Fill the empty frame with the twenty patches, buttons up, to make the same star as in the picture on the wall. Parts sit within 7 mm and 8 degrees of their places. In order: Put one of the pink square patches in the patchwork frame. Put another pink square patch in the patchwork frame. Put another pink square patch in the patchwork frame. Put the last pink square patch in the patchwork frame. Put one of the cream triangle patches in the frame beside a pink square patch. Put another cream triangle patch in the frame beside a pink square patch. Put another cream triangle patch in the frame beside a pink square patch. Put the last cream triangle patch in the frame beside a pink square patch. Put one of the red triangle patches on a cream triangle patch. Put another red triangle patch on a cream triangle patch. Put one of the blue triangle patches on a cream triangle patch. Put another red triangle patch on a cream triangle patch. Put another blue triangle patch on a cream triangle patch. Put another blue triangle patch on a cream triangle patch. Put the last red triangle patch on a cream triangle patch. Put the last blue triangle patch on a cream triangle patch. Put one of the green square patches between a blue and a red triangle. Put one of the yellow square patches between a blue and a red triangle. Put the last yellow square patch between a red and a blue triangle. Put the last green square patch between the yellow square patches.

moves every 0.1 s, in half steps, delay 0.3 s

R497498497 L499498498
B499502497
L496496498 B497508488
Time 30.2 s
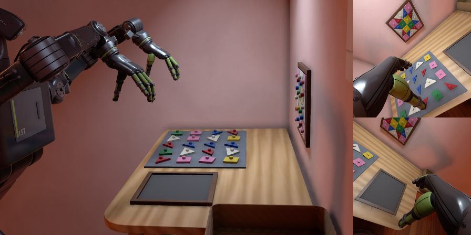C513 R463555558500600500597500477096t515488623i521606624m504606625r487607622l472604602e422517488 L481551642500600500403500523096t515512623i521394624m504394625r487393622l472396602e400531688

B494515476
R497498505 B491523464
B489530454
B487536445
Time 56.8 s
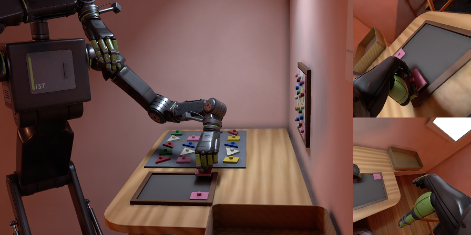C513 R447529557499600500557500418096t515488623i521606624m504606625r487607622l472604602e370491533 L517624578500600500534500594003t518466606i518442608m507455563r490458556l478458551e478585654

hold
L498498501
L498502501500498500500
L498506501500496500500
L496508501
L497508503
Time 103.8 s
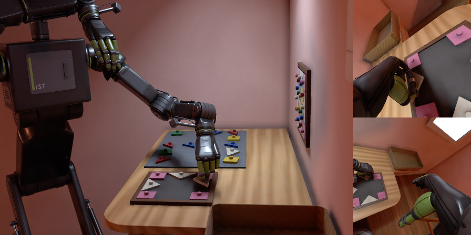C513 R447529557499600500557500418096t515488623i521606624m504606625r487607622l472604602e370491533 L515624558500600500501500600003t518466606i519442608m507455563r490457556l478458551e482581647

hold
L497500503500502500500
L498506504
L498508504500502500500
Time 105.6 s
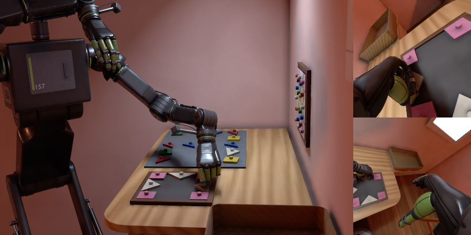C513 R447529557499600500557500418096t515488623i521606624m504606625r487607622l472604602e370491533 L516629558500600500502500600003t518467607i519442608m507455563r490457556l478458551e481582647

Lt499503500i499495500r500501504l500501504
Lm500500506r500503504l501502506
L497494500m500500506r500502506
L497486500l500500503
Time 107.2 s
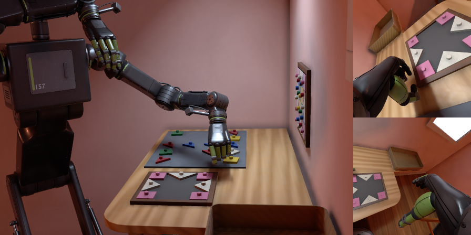C513 R447529557499600500557500418096t515488623i521606624m504606625r487607622l472604602e369491533 L529620590500600500508500600015t517474607i517433608m507456574r490460566l479460559e485574673

L538498598501504502500
L537498600501506502500
L537500597502506499500
L535506591502504499500
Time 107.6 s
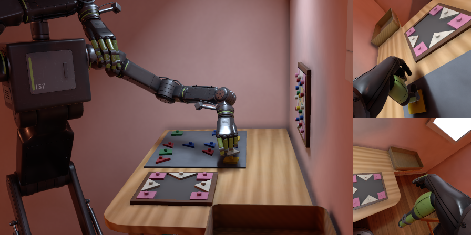C513 R447529557499600500557500418096t515488623i521606624m504606625r487607622l472604602e369491533 L537620610500600499511501599015t517474607i517433608m507456574r490460566l479460559e485570681

L527512579501504502500
L519516557
L510514534502502499500
L502508514
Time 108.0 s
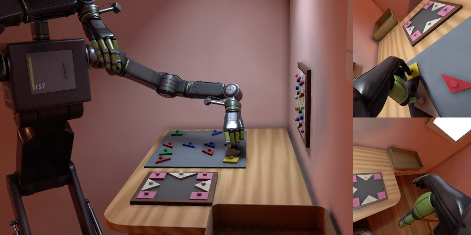C513 R447529557499600500557500418096t515488623i521606624m504606625r487607622l472604602e369491533 L546621631500600500515500599015t517474607i517433608m507456574r490460566l479460559e486566686

hold
hold
hold
hold
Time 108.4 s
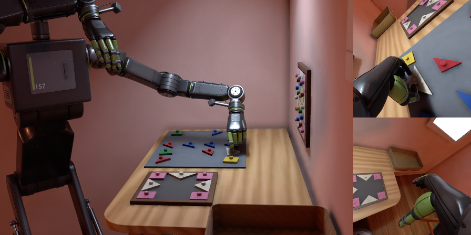C513 R447529557499600500557500418096t515488623i521606624m504606625r487607622l472604602e369491533 L549624639500600500517500599015t517474607i517433608m507456574r490460566l479460559e486566685

L497508500t500495500i500505500
L496518498
L494516500i501505500
L496508501i501505500
Lt501499500i501505500
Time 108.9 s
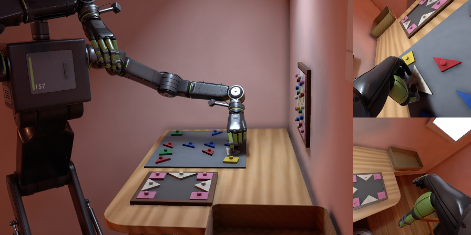C513 R447529557499600500557500418096t515488623i521606624m504606625r487607622l472604602e369491533 L549625639500600500517500599013t517473607i517434608m507456574r490460566l479460559e487566685

Lt500498500i500505500
Lt500497500i500505500
Lt500500499i500501500
Lt500498498i500502498l500500499
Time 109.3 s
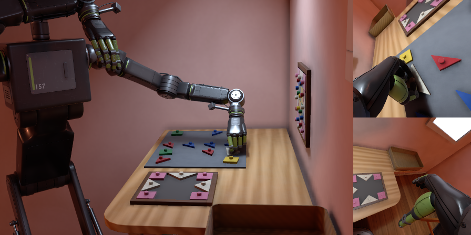C513 R447529557499600500557500418096t515488623i521606624m504606625r487607622l472604602e369491533 L549628639500600500517500599006t517469607i518440608m507456574r490460566l479460559e486567684

L497496500t501496497i501504497m500500497r500500497l500500497
L497486500
L496476498t500496499i501505498m500500497r500500497
L491466489500494500500m500500497r500500497l501499498
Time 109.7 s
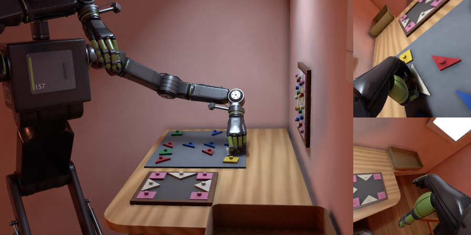C513 R447529557499600500557500418096t515488623i521606624m504606625r487607622l472604602e369491533 L549628639500600500517500599004t517468606i518443608m507456574r490460566l479460559e486567684

L481462474500488500500m500500497l501499498
L470462455500480500500m500500497r500500497l500499498
L457470437500472500500
L451480423499466498500m500500497r500499497l500500498
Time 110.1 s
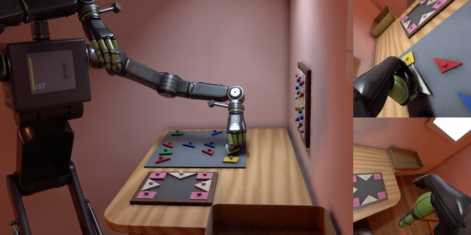C513 R447529557499600500557500418096t515488623i521606624m504606625r487607622l472604602e369491533 L548624638500600500515500599002t518467606i519442608m507456570r490460562l479460556e486566686

L449488417499464498500
L448492416500462500500m500500497l500499498
L446494414498462501500m500499498r499499498l500499498
L446496414497464500500
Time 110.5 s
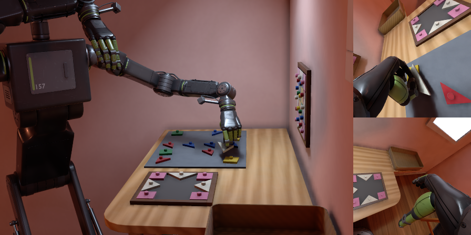C513 R447529557499600500557500418096t515488623i521606624m504606625r487607622l472604602e369491533 L540618625500600501495499600002t517467606i519443608m507456567r491460559l479459554e482567693

L446498417500464500500
L448496416500462500500m500499499r500498499
L446496414500462500500
L446496414499462498500
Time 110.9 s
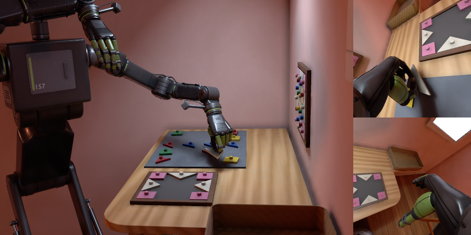C513 R447529557499600500557500418096t515488623i521606624m504606625r487607622l472604602e369491533 L529618606500600500468500595003t517467606i519443608m507456563r490458556l478458551e480570691

L449496415499462498500
L448496416500464500500
L448496416500464500500
L448496416500464497500
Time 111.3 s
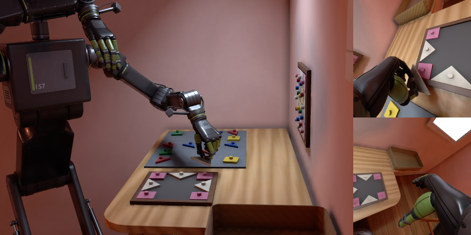C513 R447529557499600500557500418096t515488623i521606624m504606625r487607622l472604602e369491533 L516618585500600500440500580003t517467606i519443608m507455563r490457556l478458551e477584673

L448496416500464497500
L448496416500464500500
L446496417500464500500
L450500422500466497500
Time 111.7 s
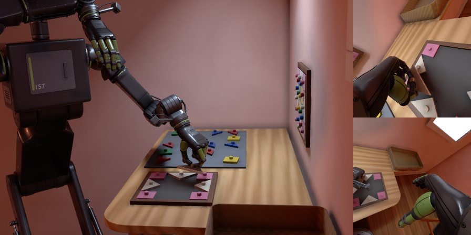C513 R447529557499600500557500418096t515488623i521606624m504606625r487607622l472604602e370491533 L507618568500600500422500563003t517467606i519443608m507455563r490457556l478458551e473591656

L454506429500470497500
L463514447500478500500e477488438
L477522467500484500500e496486464
L491524486e501492486
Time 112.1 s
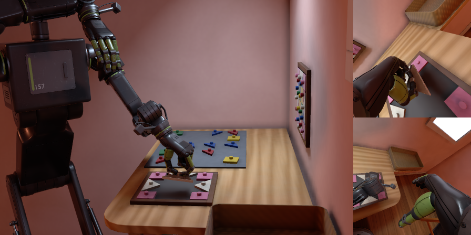C513 R447529557499600500557500418096t515488623i521606624m504606625r487607622l472604602e370491534 L496618550500600500408500539003t517467606i519443608m507455563r490457556l478458551e463593632

L496522498
L498514501
hold
hold
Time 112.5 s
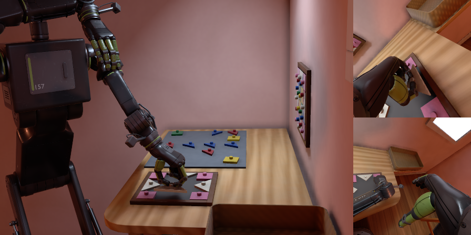C513 R447529557499600500557500418096t515488623i521606624m504606625r487607622l472604602e370491534 L491623541500600501404500527003t517467606i519443608m507455563r490457556l478458551e460591623

hold
L498500501
L500504503
L500508503
L498508501
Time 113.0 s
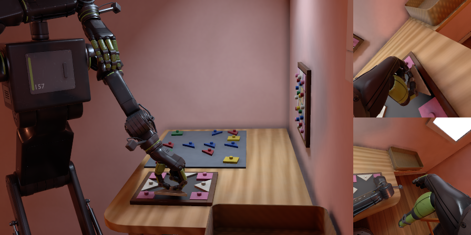C513 R447529557499600500557500418096t515488623i521606624m504606625r487607622l472604602e370491534 L491625541500600500404500527003t517467606i519443608m507455563r490457556l478458551e460592623

L497508500
L497508500i501506497
L497508500
L496508498
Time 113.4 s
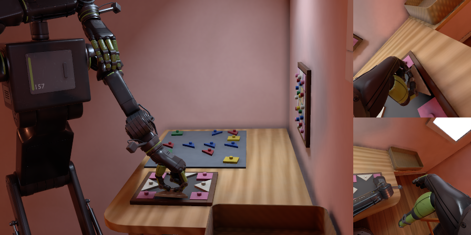C513 R447529557499600500557500418096t515488623i521606624m504606625r487607622l472604602e370491533 L491627542500600500404500527003t517467606i519443608m507455563r490457556l478458551e459592624

L497506497
hold
hold
L497498500500498500500
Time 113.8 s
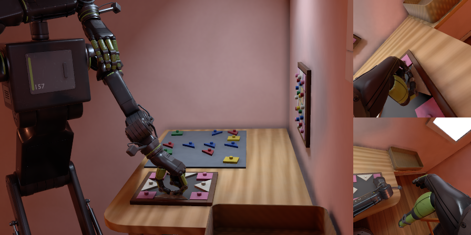C513 R447529557499600500557500418096t515488623i521606624m504606625r487607622l472604602e370491533 L491629541500600500404500527003t517467606i518443608m507455563r490457556l478458551e459592624

hold
hold
Lt501498499i501503498
Lt501500500i500501500
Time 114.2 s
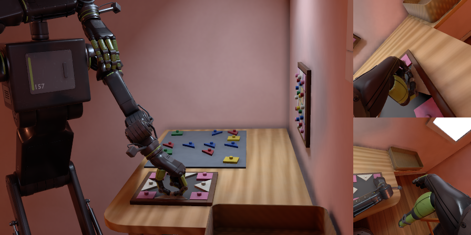C513 R447529557499600500557500418096t515488623i521606624m504606625r487607622l472604602e370491534 L491629541500600500404500527003t517467607i518443608m507455563r490457556l478458551e459592623

Lt500502500i500498500
Lt499505500i499496500
Lt499509501i499489499m500501503r500501502l500501501
Lm500501506r500504503l501503503
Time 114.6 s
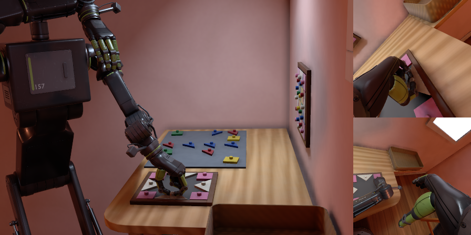C513 R447529557499600500557500418096t515488623i521606624m504606625r487607622l472604602e370491533 L491629541500600500404500526004t518467607i519442608m507455563r490457556l478458551e459592623

Lt500502500i499495500r500501505l500502505
Lm499500506r500501504l500501503
L498492501m499500505r500499505l500500502
L498484501t500499499m500501505r500501505l501500502
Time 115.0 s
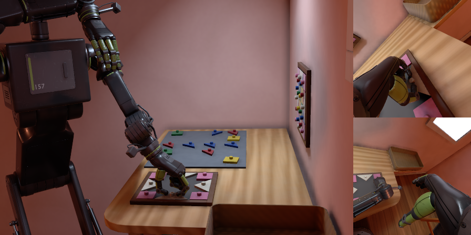C513 R447529557499600500557500418096t515488623i521606624m504606625r487607622l472604602e370491533 L491629541500600500404499526016t517475608i517433608m507456566r490459557l478460552e459592623

L502474509
L509468524500496500500r500500502l500500502
L517468546500492500500r500500501l500500502
L525472568500488500500
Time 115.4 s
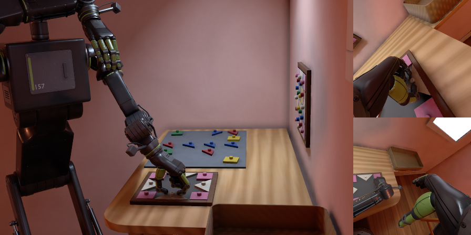C513 R447529557499600500557500418096t515488623i521606624m504606625r487607622l472604602e370491534 L491628541500600500404500526015t517474607i517432608m506456573r490459564l478461556e459592623

L532480585500486500500l500500502
L538490596500484500500e524508572
L540494600500482500500
L540496600502482499500
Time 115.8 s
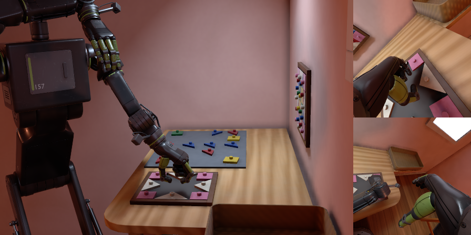C513 R447529557499600500557500418096t515488623i521606624m504606625r487607622l472604602e370491533 L495622550500600500402500521014t517474606i517432608m507457574r490460566l478461559e462593630

L538498598502484499500
L538498598501484502500
L538498598501482502500
L538500598500482500500
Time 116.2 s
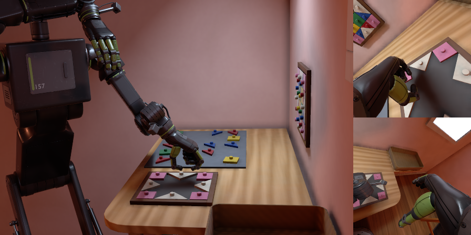C513 R447529557499600500557500418096t515488623i521606624m504606625r487607622l472604602e370491533 L504620572500600500400500508014t517474606i517432608m507457574r490460566l478461560e466595647

L540498600502482499500e506486579
L540498600502482499500
L540498600500484500500
L537498600500484500500
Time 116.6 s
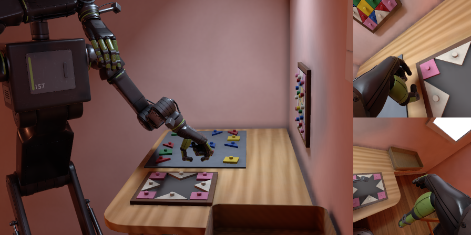C513 R447529557499600500557500418096t515488623i521606624m504606625r487607622l472604602e370491533 L512620594500600500400500495014t517474606i517432608m507457574r490460566l478461560e466594664

L537498600502482499500
L540498600502482499500
L540498600500482500500
L538498601500482500500e488478552
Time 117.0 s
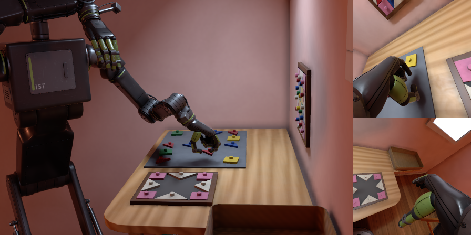C513 R447529557499600500557500418096t515488623i521606624m504606625r487607622l472604602e370491533 L522620616500600499402500483014t517474606i517432608m507457574r490460566l478461560e466590680

L538498601502482499500e487478547
L537498600502484499500
L538496598502484499500
L538498598503482500500
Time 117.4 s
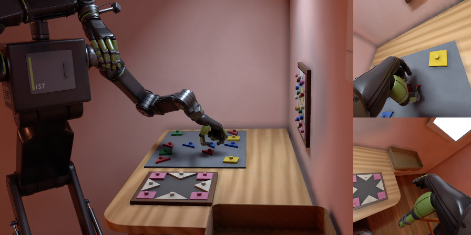C513 R447529557499600500557500418096t515488623i521606624m504606625r487607622l472604602e369491533 L531620638500600499405499469014t517474606i517432608m507457574r490460566l478461560e463586693

L537498600500482500500
L537498600500482500500
L537498600502482499500e500482518
L538496601502484499500e506480516
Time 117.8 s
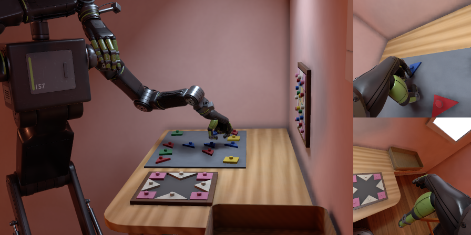C513 R447529557499600500557500418096t515488623i521606624m504606625r487607622l472604602e369491533 L540620660500600500410500457014t517474606i517432608m507457574r490460566l478461560e459583700

L537496600502484499500e509482511
L538498598502482499500e514484507
L536500595502482499500e519482505
L532508591502484499500
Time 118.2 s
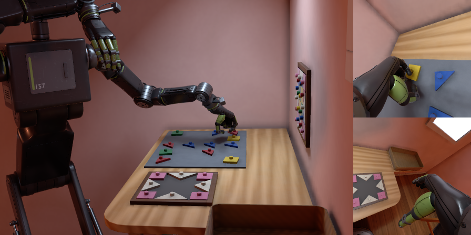C513 R447529557499600500557500418096t515488623i521606624m504606625r487607622l472604602e369491533 L549620682499600500416499446014t517474606i517432608m507457574r490460566l478461560e459579704

L526512575502488499500
L518514550502492499500
L510510528502494499500
hold
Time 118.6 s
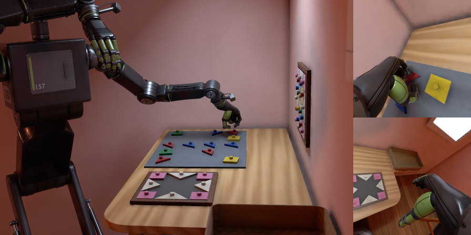C513 R447529557499600500557500418096t515488623i521606624m504606625r487607622l472604602e369491533 L557621703500600500424499436014t517474606i517432608m507457574r490460566l478461560e463575705

L498498501
hold
hold
hold
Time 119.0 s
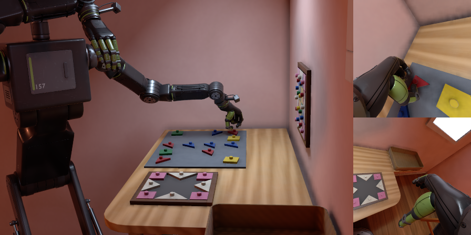C513 R447529557499600500557500418096t515488623i521606624m504606625r487607622l472604602e369491533 L561624711500600500427500432014t517474606i517432608m507457574r490460566l478461560e465574704

hold
L496498498
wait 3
L499508498t501495500i501505500
L502518499
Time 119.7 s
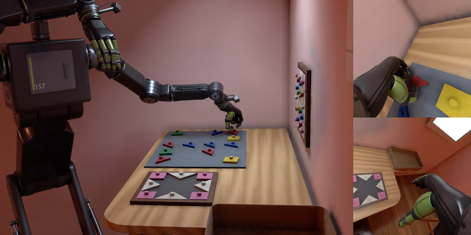C513 R447529557499600500557500418096t515488623i521606624m504606625r487607622l472604602e369491533 L560624711500600500427500432014t517474606i517432608m507457574r490460566l478461560e465575704

L500516500i501505500
L499506498t500498500i500505500
Li501505500
Lt500498500i501505500
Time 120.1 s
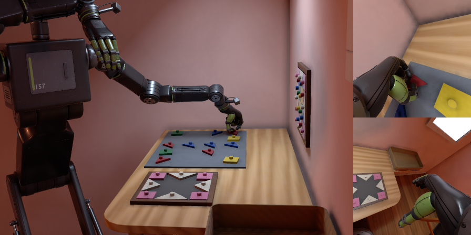C513 R447529557499600500557500418096t515488623i521606624m504606625r487607622l472604602e369491533 L561627711500600500427500432008t518470606i518437608m507457574r490460566l478461560e465575703

Lt500497500i501505500
Lt500496500i500505500
Lt500500499i500502498l501500499
Lt500497498i500504497m500500498r500500498l501500498
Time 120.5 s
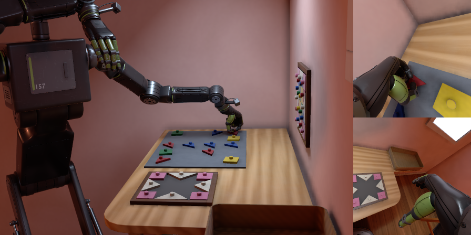C513 R447529557499600500557500418096t515488623i521606624m504606625r487607622l472604602e369491533 L561628710500600500427500432003t518468606i519442608m507457574r490460566l478461560e465575703

L496490501t501496497i501505496m500500497r500500497l501500497
L496478501500502500500t501495498m500500497
L488464495500506500500t500496498m500500497r500500497l501500497
L475458489500512500500t500498499i501504498m500500497r500500497
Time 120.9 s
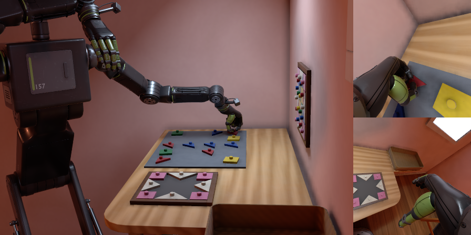C513 R447529557499600500557500418096t515488623i521606624m504606625r487607622l472604602e369491533 L561628711500600500427500432003t517467606i518443608m507457573r490460565l479461558e465575703

L458464481500522500500t499498499m500500497l500500498
L443472472497530500500r500499498l500499499
L433480467498534501500e435504534
L428486467500536500500t500497498i501505497m500499499l500499499e432500534
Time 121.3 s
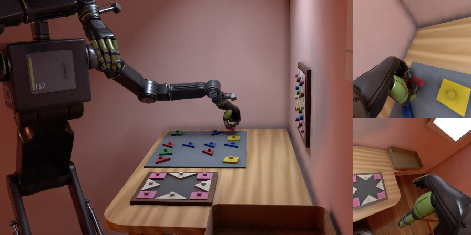C513 R447529557499600500557500418096t515488623i521606624m504606625r487607622l472604602e369491533 L557621709500600500422500437003t518467607i519443608m507457569r491460561l480461555e462575706

L428492464500538500500m500499498r499499499l500499499e431500529
L429496463498538501500t500496498i500506497m500499498r499499498l500499498e434498524
L432498463498538501500m500500497e437494521
L434498462498538501500i501506497r500499498l500499498e441488520
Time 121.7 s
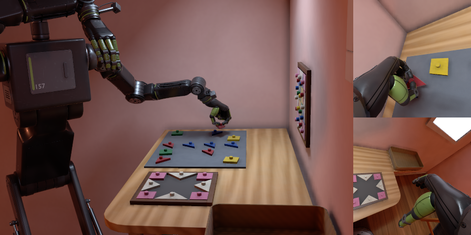C513 R447529557499600500557500418096t515488623i521606624m504606625r487607622l472604602e369491533 L542617702500600501408501460003t517467606i519442609m507456567r491459560l479460554e448576714

L434498459498538501500m500500498r500499498e443494514
L436498457497538500500e443508501
L440498456497538500500r500499499e448512494
L441498455500538500500e454514492
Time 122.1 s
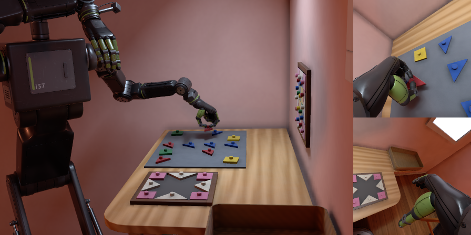C513 R447529557499600500557500418096t515488623i521606624m504606625r487607622l472604602e369491533 L528617693500600501401500489003t517467607i518442609m507456564r490458557l478458552e433575719

L443498454500538500500e461510491
L446498454498538501500t500498499i501504498m500500501r500500501l500501501e464512488
L450498453498538501500i501505497m500500502e472504495
L452498449498538501500r500501502l501501502e479504494
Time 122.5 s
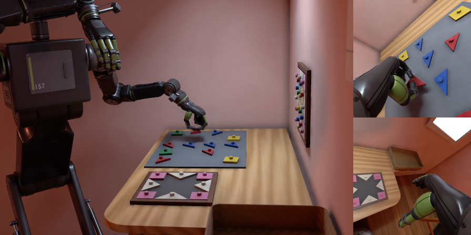C513 R446529557499600500557500418096t515488623i521606624m504606625r487607622l472604602e369491533 L514617683500600501402500518003t517467607i519442609m507455563r490457556l478458551e421577718

L453498448498540501500i500504498m500500503r500501502e484508490
L458498447500540500500r500501502l501501502e492502496
L459498445500538500500
L464498444498538501500
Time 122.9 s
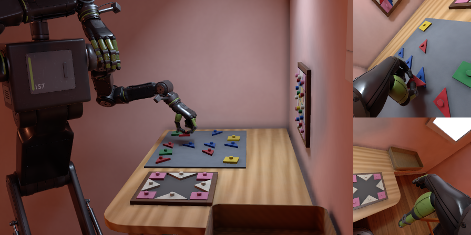C513 R446529557499600500557500418096t515488623i521606624m504606625r487607622l472604602e370491533 L503617673500600500411500546003t517467607i519442609m507456565r490458558l478459553e414578716

L467498442498538501500
L470498439500538500500
L471498438500538500500
L476498437498538501500
